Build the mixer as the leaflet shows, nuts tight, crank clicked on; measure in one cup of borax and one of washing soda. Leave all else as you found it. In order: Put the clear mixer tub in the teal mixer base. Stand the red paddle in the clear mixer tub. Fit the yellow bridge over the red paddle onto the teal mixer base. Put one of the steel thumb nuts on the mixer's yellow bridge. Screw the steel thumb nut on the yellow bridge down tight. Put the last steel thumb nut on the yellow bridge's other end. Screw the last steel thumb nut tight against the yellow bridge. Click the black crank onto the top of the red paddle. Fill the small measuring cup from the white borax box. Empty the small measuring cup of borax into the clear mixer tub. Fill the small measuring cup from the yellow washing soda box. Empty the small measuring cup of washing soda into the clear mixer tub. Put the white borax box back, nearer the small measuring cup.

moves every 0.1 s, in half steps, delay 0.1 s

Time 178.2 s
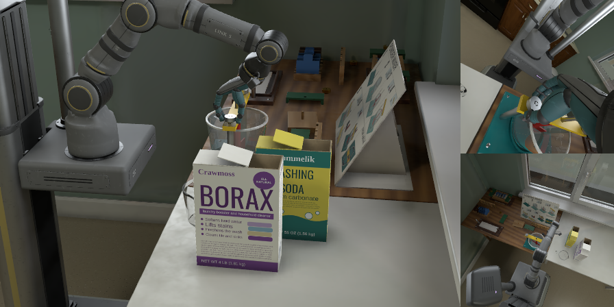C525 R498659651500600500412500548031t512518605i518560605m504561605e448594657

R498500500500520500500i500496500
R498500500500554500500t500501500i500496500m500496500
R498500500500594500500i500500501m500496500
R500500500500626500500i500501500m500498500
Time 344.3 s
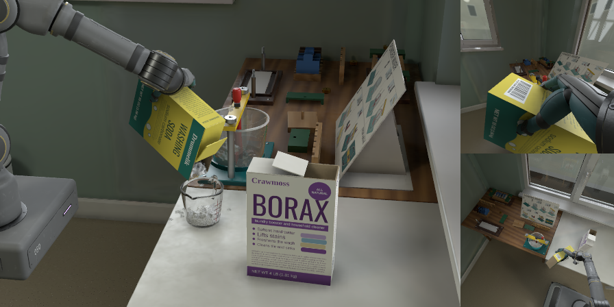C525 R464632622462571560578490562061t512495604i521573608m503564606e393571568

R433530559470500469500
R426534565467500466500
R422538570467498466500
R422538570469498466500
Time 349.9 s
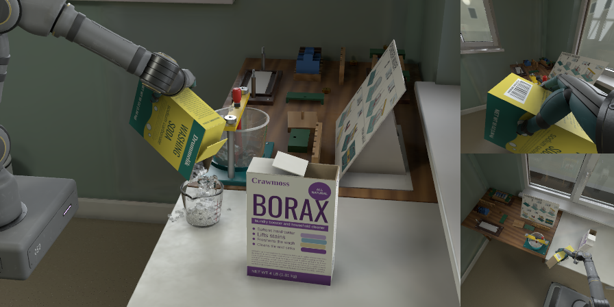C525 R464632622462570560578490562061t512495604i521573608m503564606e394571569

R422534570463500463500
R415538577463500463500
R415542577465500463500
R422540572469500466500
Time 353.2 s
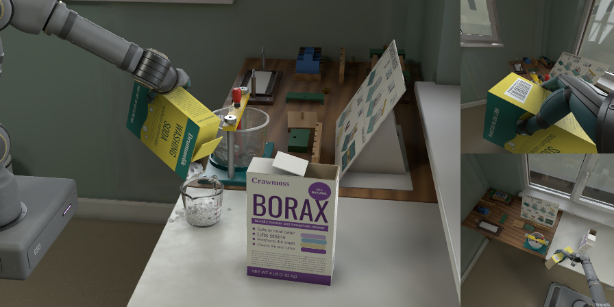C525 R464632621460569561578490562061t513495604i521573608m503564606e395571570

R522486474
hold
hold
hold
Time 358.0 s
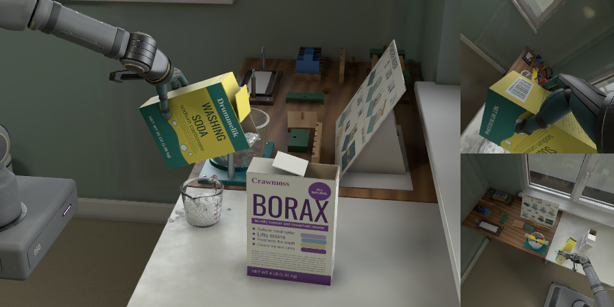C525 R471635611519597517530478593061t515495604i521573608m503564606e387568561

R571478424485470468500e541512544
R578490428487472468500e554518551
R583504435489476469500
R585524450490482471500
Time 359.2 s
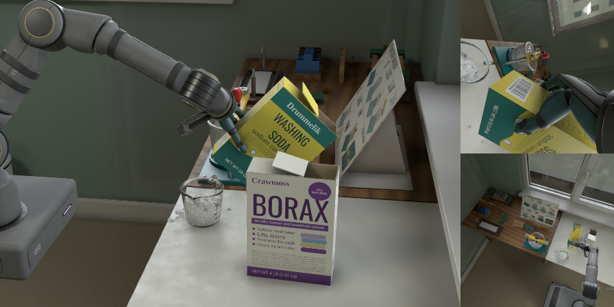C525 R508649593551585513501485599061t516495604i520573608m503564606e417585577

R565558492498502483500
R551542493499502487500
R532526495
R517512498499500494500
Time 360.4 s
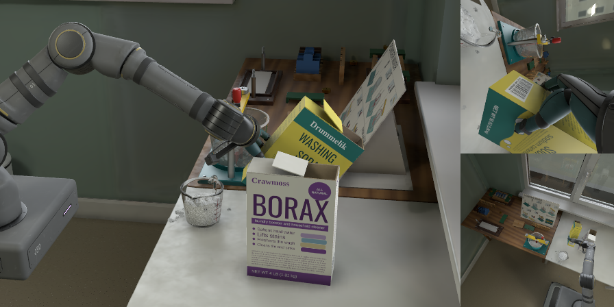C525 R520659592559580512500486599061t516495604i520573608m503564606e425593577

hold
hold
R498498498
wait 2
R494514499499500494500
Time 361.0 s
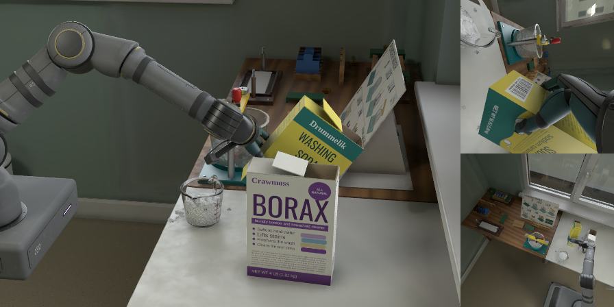C525 R520659592559580512500486599061t516495604i520573608m503564606e425593577

R488530499498500489500e498502510
R484546500499500485500
R482552500498500483500
R482552500498500483500
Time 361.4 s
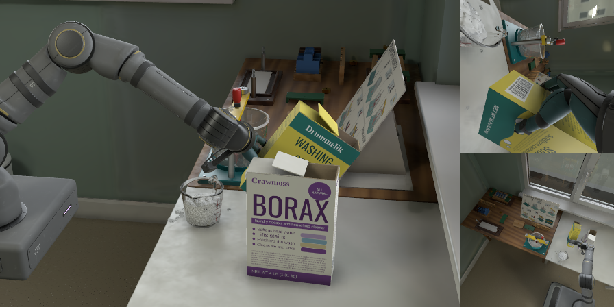C525 R518664592563577511499486599061t516495604i520573608m503564606e425593578

R482552500498500481500
R484550498497500479500
R488546497496500472500
R495540497496500470500
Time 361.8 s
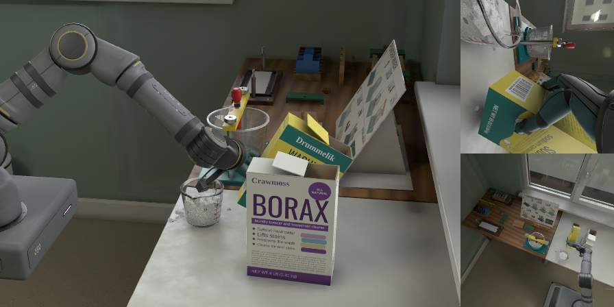C525 R516673593571569510497488599061t516495604i520573608m503564606e425595579

R498534498497500469500
R502530498497500467500
R505530497497500467500
R507530497497500467500
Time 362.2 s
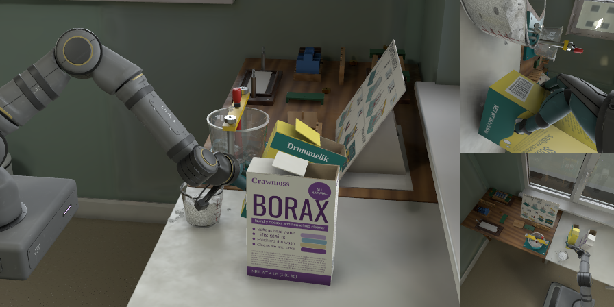C525 R516678593582557510496490599061t516495604i520573608m503564606e427598580

R507532497497500467500
R509532496497500467500
R509532498497500469500
R507524497498500475500
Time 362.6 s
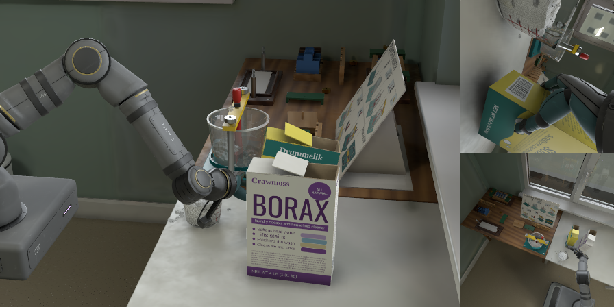C525 R518682592590542509494492599061t516495604i520573608m503564606e430604581

hold
hold
hold
hold
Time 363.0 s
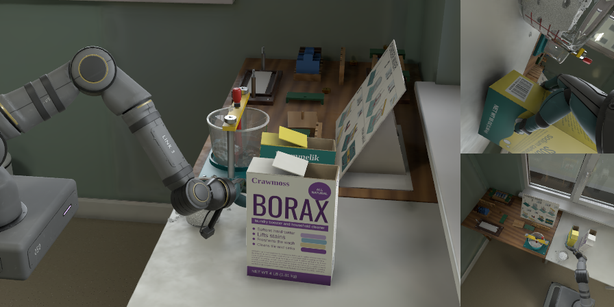C525 R519684592593536509493493600061t516495604i520573608m503564606e432606581

hold
hold
hold
hold
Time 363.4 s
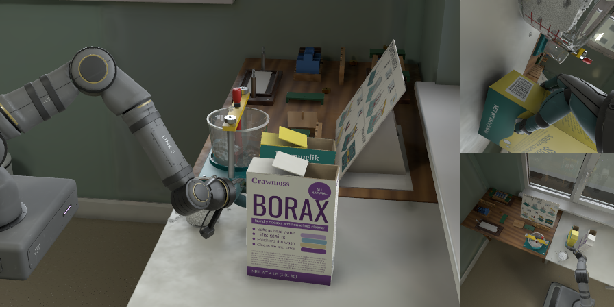C525 R519684592593537509493493600061t516495604i520573608m503564606e432606581

hold
hold
R502500498499500496500
R504504499500500492500
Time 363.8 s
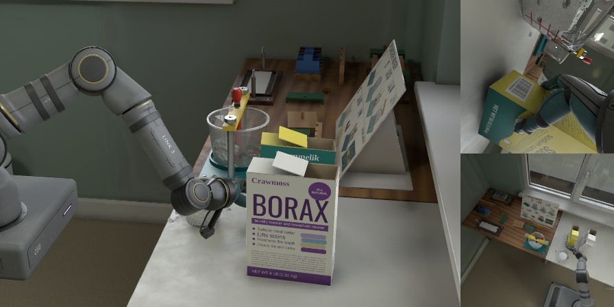C525 R519684592593537509493493600061t516495604i520573608m503564606e432606581

R504510499499500487500
R504512499499500487500
R502514498498500489500
R503514497
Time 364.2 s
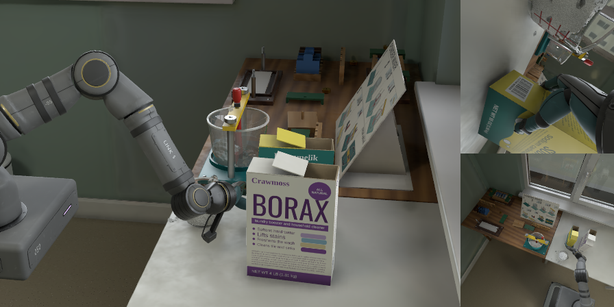C525 R520686592595531508493494600061t516495604i520573608m503564606e433609581

R500514498e505518505
R500514498500500498500e505518505
R498512498
R500498498
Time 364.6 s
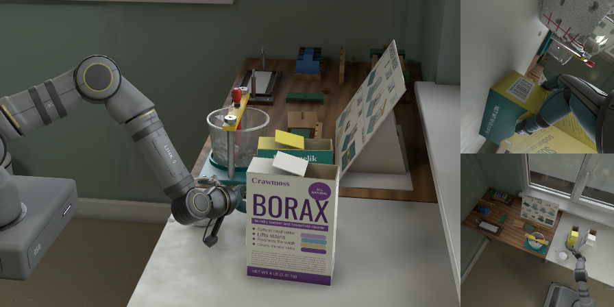C525 R520687592595530508493494600061t514495604i520573608m503564606e433611582

hold
hold
hold
hold
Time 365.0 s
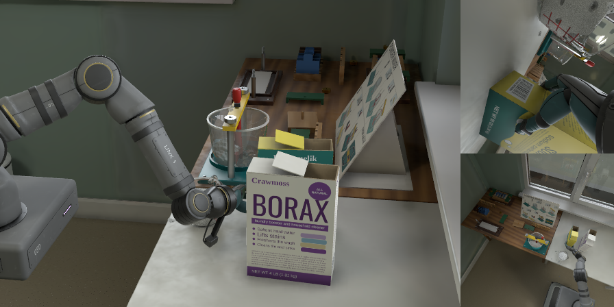C525 R520687592595530508493494600061t514495604i521573608m503564606e433611582

hold
hold
hold
hold
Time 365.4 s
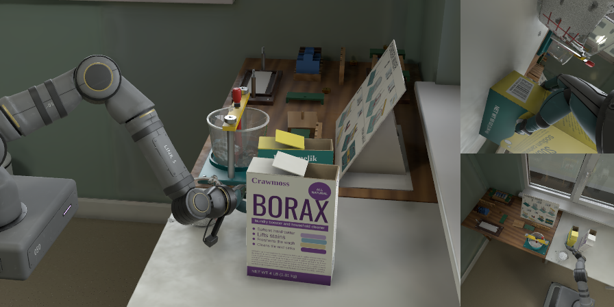C525 R520687592595530508493494600061t515495604i521573608m503564606e433611582

hold
hold
hold
hold
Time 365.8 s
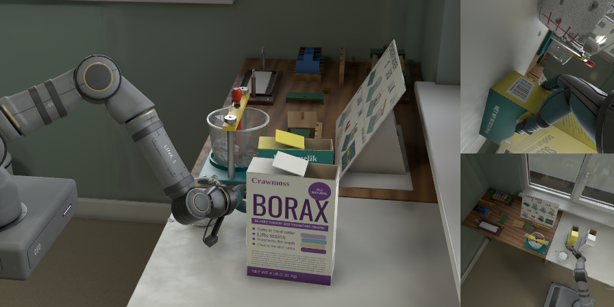C525 R520687592595530508493494600061t515495604i521573608m503564606e433611582

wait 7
R498498500t499491498i499497500m500511500
Rt501484495i502513497m500519501
Rt503484495i502514497m500519501
Rt503485493i500514497m500519499
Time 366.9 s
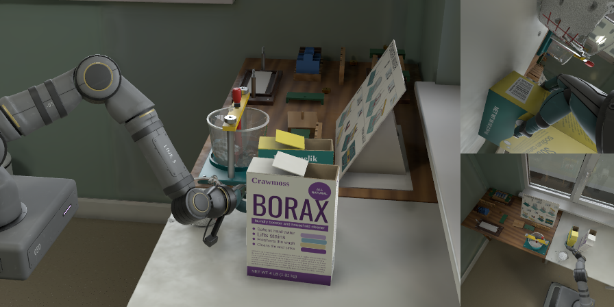C525 R520687592595530508493494600074t514487602i520575608m503573606e433610582

R500500498t500489494i499514495m500519497
Rt497495497i498513494m500517496
Rt497500500i499511495m500513497
Rt498503501i499509495
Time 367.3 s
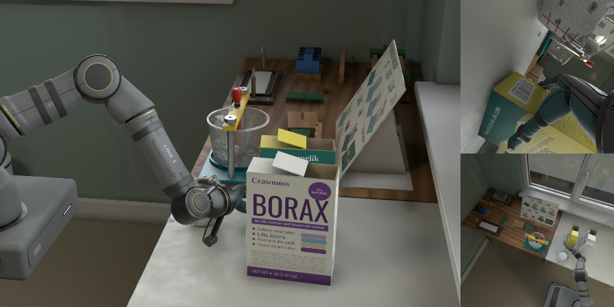C525 R520687592595530508493494600081t515476597i520593603m503599604e433611582

Ri500509495
Ri500508495
Ri500508495
Rt499500500i500507495
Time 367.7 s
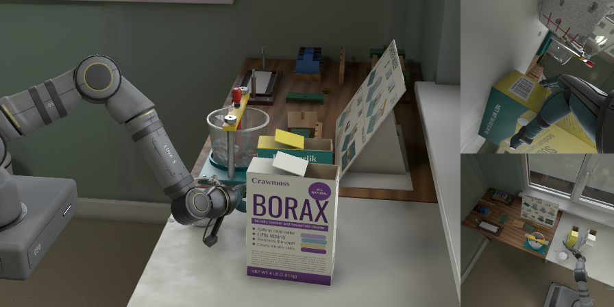C525 R520687592595530508493494600081t514479598i519600599m503604603e433611582

Rt499500501
hold
hold
hold
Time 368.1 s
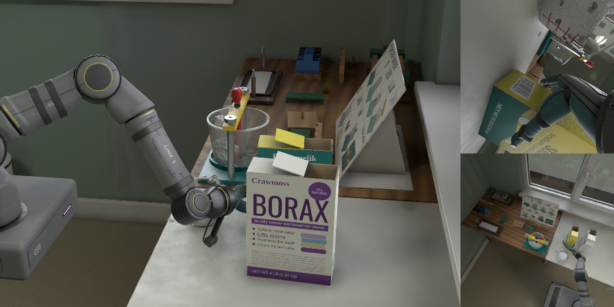C525 R520687592595530508493494600081t513481600i519603597m503604603e433611582

hold
hold
hold
hold
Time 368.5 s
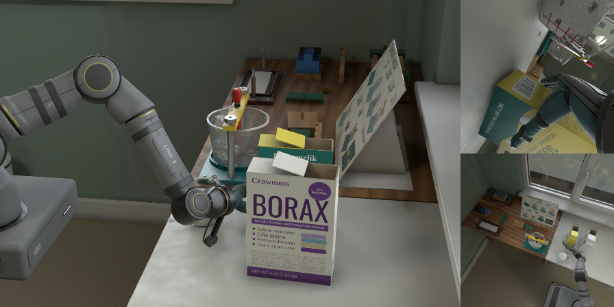C525 R520687592595530508493494600081t513480599i519603597m503604603e433611582

hold
hold
hold
hold
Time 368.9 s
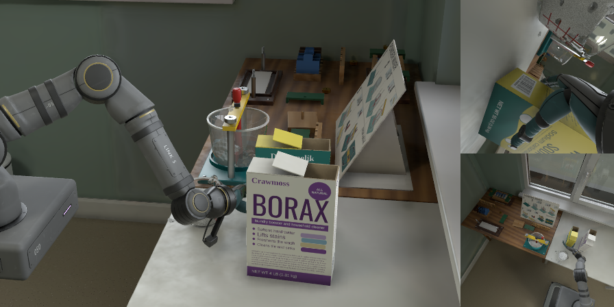C525 R520687592595530508493494600081t513480599i519603597m503604603e433611582

hold
hold
hold
hold
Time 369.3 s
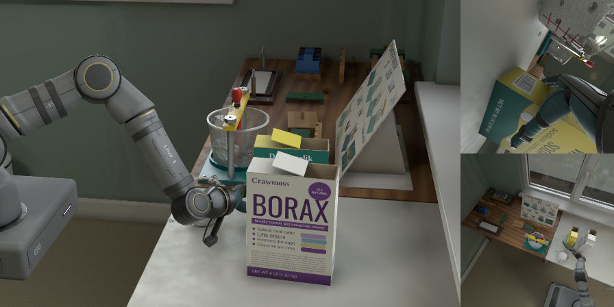C525 R520687592595530508493494600081t513480599i519603597m503604603e433611582

hold
hold
hold
hold
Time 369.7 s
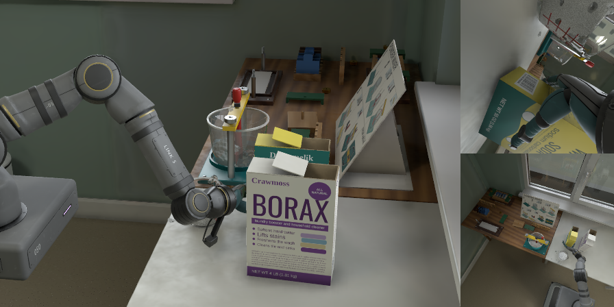C525 R520687592595530508493494600081t513480599i519604597m503604603e433611582

hold
hold
hold
hold
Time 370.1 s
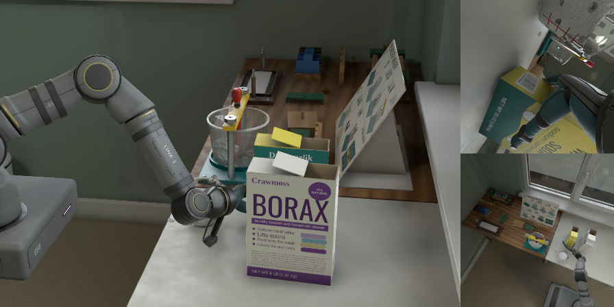C525 R520687592595530508493494600081t513480599i519604597m503604603e433611582

hold
hold
hold
hold
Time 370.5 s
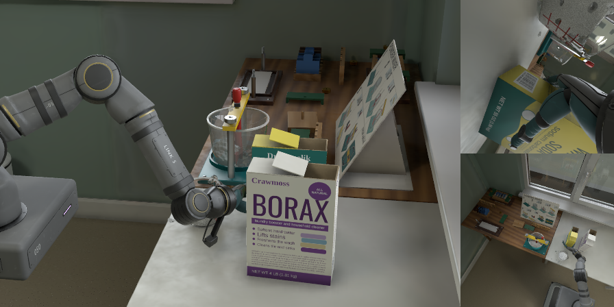C525 R520687592595530508493494600081t513480599i519604597m503604603e433611582

hold
hold
hold
hold
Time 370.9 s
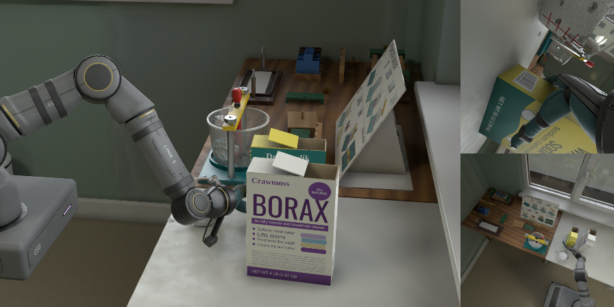C525 R520687592595530508493494600081t513480599i519604597m503604603e433611582

hold
hold
hold
hold
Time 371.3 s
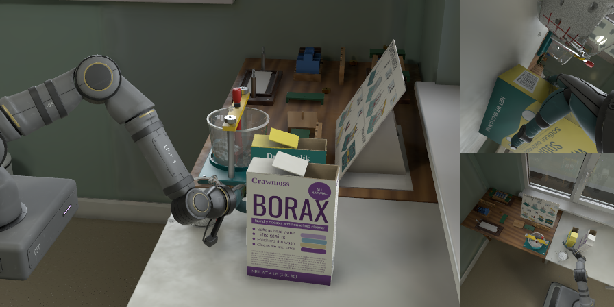C525 R520687592595530508493494600081t513480599i519605596m503604603e433611582

hold
hold
hold
hold
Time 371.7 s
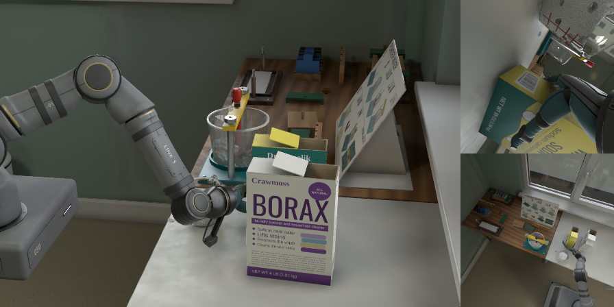C525 R520687592595530508493494600081t513480599i519605596m503604603e433611582

hold
hold
hold
hold
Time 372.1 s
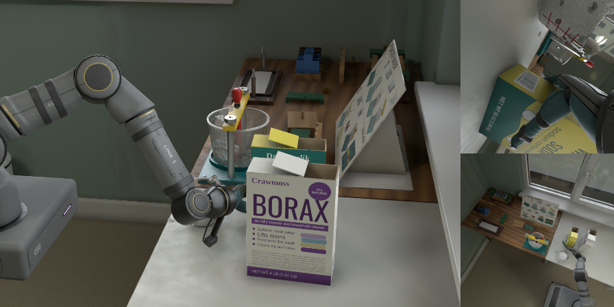C525 R520687592595530508493494600081t513479599i519605596m503604603e433611582

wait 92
R484484498
R466468496
R452452495
R446448496
R448446496
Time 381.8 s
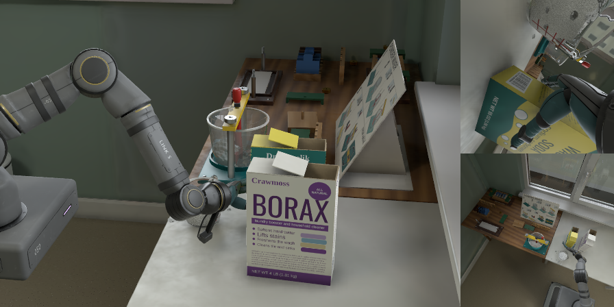C525 R515683592595530508493495600081t513479599i519605596m503604603e430604583

R448440496
R441426499
R434408501
R429392504
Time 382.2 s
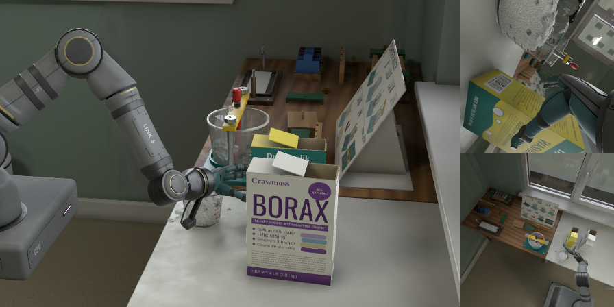C525 R506673592595530508493495600081t513479599i519605596m503604603e422592582

R426382508
R426378510
R426376510
R426376510
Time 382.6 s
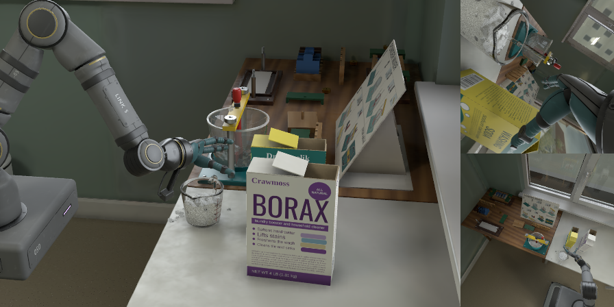C525 R495655593595530508493495600081t513479599i519605596m503604603e404576574

R430384509
R449414507
hold
hold
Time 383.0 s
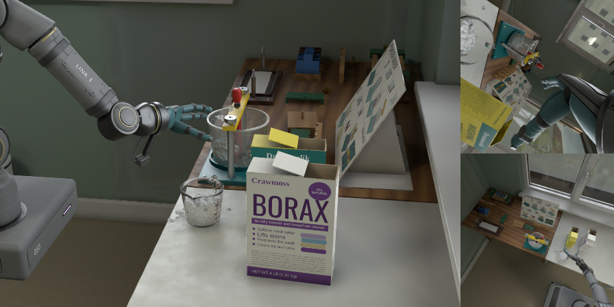C525 R485638595595530508493495600081t513479599i519605596m503604603e387568559

R498494500
R500498498
hold
hold
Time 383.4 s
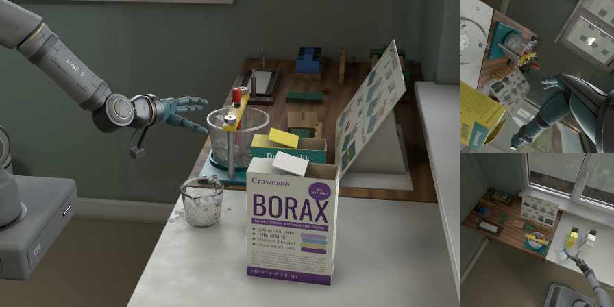C525 R484637595595530508493494600081t513479599i519605596m503604603e386568558

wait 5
R502500502503500503500
R504498509511504507500
R506498520524508512500
R509498533541512520500
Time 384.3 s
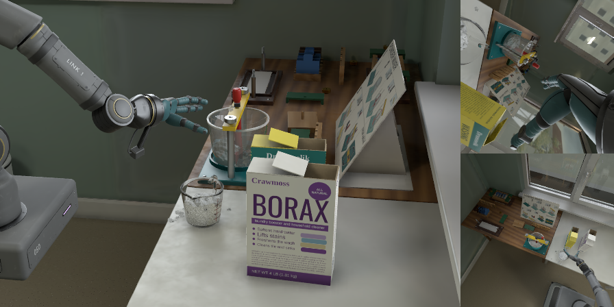C525 R484637596595531509494492599081t513479599i519605596m503604603e386568559

R510500545557516527500
R513502558572520535500
R514506565587526542500
R515510569602530548500e542516549
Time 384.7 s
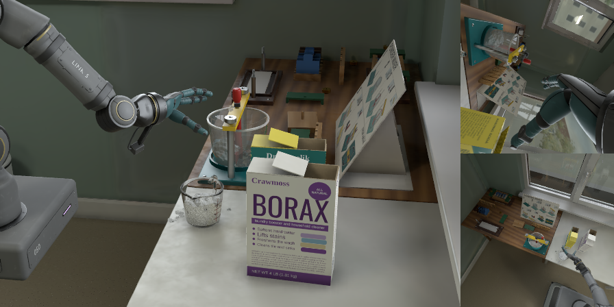C525 R486637603590542511506463593081t513479599i519605596m503604603e390569565

R514518567615534553500e548522550
R513528560625538555500e554526551
R509540549633542557500e555532554
R505552534637548556500e557538554
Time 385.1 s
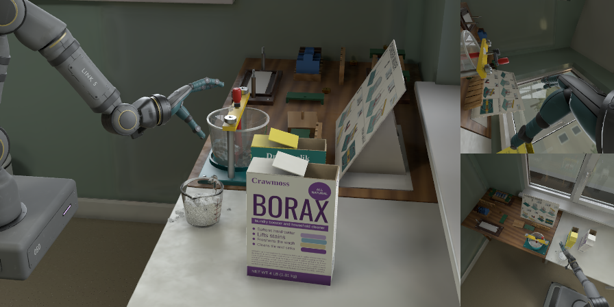C525 R487640613581554523532427560081t513479599i519605596m503604603e396572571

R497564514638556552500e558542552
R487576493637562548500e556544550
R473588475632568542500e555548545
R460594460623572536500e552548541
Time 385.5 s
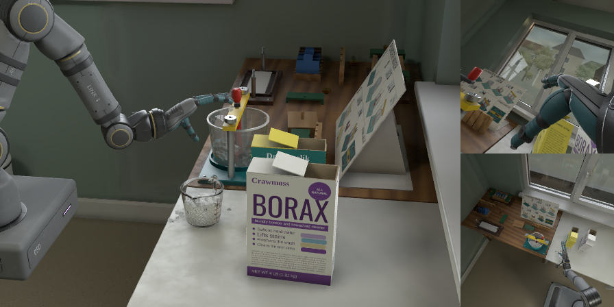C525 R487650618574550544563426478081t513479599i519605596m503604603e407579580

R446598449610576529500e548548533
R433596444597576524500e545546529
R423590441582574519500e540544523
R420578445566570515500e532538520
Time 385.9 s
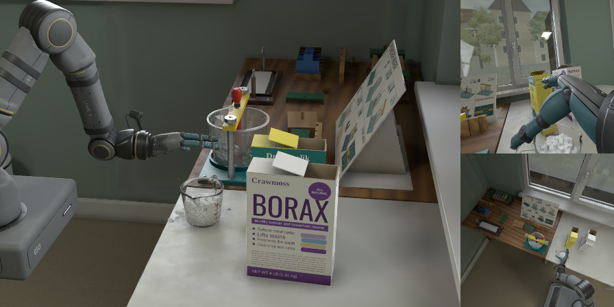C525 R480663612583539541555462426081t513479599i519605596m503604603e412585584

R423566450551562512500e527534514
R432550458539552509500e520526511
R446536467527538506500e517520506
R464522477516526504500
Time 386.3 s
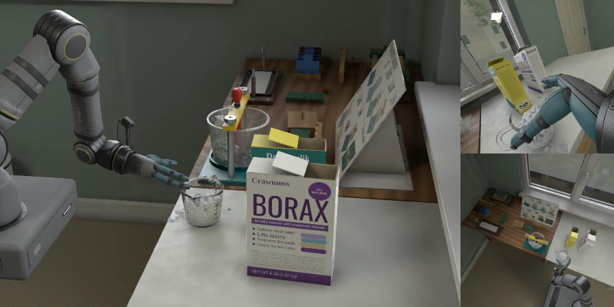C525 R467675603592534521524495403081t513479599i519605596m503604603e418592587

hold
hold
hold
hold
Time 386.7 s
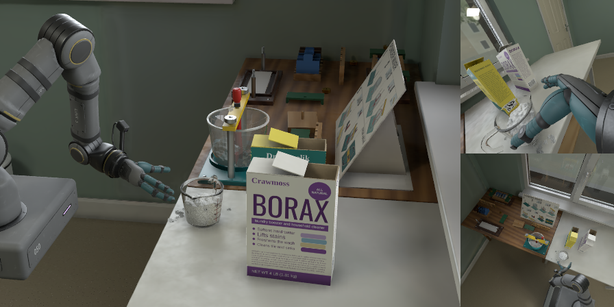C525 R464677601593534514515500401081t513479599i519605596m503604603e419593588

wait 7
Rt500506502i498489505m501491500
Rt500500499i498496502m501498497
Rt500494496i499503497m500504493
Rt498487490i500512491m500514488
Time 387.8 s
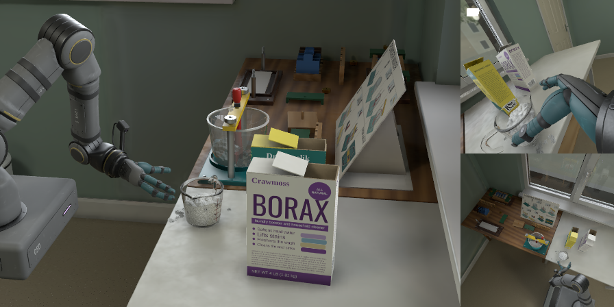C525 R464677601593534514516500401081t513481599i518597601m504599601e419593588

Rt500489491i500511491m500510491
Rt500494494i500508493
Rt501498497i500506494
Ri500505495
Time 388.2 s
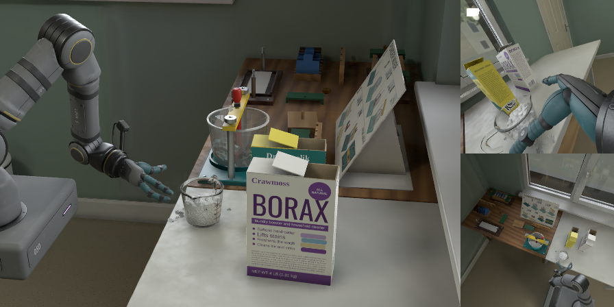C525 R464677601593534514516500401081t513470590i517606595m503610591e419593588

hold
Ri500499499
Ri500499499
Ri500500499
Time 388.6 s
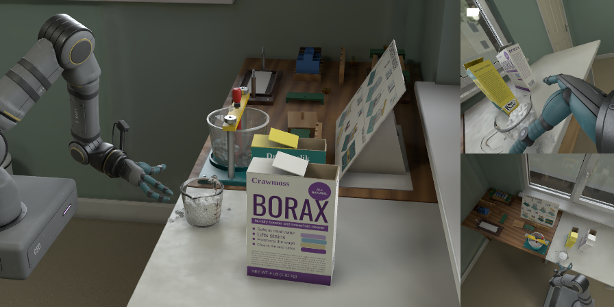C525 R464677601593534514516500401081t513469589i517606595m503611591e419593588

Ri501504495
hold
Ri500500498
Ri500502497
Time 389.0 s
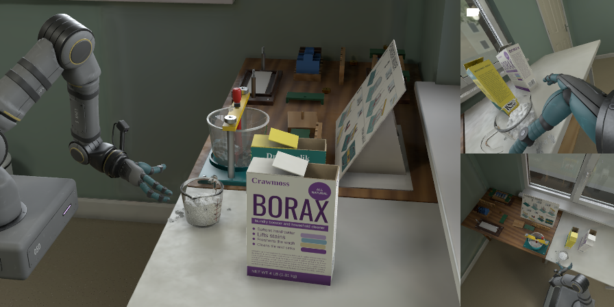C525 R464677601593534514516500401081t513469589i518609592m503611591e419593588

hold
hold
hold
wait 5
R516520500t499501501i500499501m500498501
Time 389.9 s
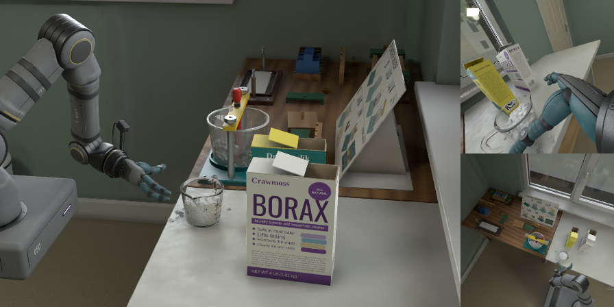C525 R464677601593534514516500401081t513469589i518610590m503611591e419593588

R533538501t499504504i500495504m500494504
R546556504502500500500i500495504
R550562505t500504503i500495504m500495504
R552560506t500502502i500495504m500496504
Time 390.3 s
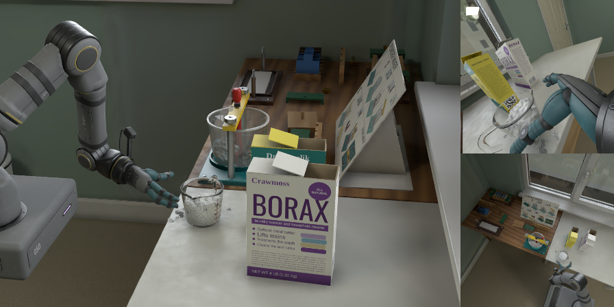C525 R470684601593534514515500401081t512473593i518605594m504605595e422599590

R550556505t500502501i500496503m500497503
R548544505t500502502
R544532504t500502502
R540524503t500503502
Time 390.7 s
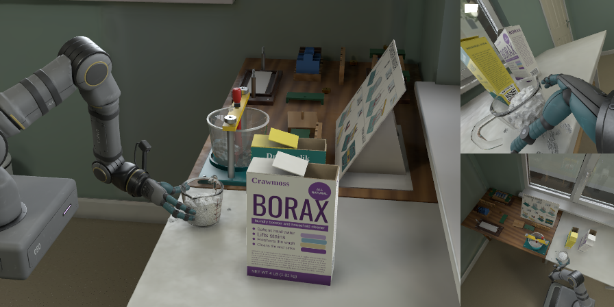C525 R476691602593534514515500401081t512475595i518602596m504602598e425605591

R538518505t500504502i500495503m500497501
R528512502t500500499i500499500m500499500
Rt500500499i500501500
Rt500499500m500501500
